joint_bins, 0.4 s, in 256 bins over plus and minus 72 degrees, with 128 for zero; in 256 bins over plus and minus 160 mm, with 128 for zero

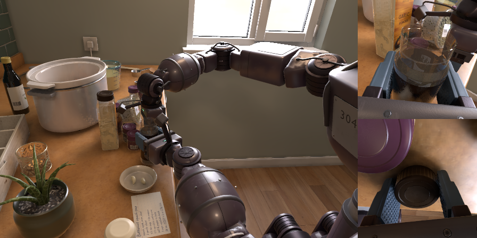R joints 79 71 -65 93 -93 83 -156, 679 -326 17, -1 1 -100, 28 -96 -1, 51. L joints 78 27 -66 92 163 23 82, 689 -183 86, 57 -82 -4, -82 -57 0, 52. Torso joints 177. Camera 673 437 484, -10 -87 -48, -99 10 4

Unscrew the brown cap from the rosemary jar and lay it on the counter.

128 128 128 128 128 128 128 185 128 128 128 128 128 128 128 207 128
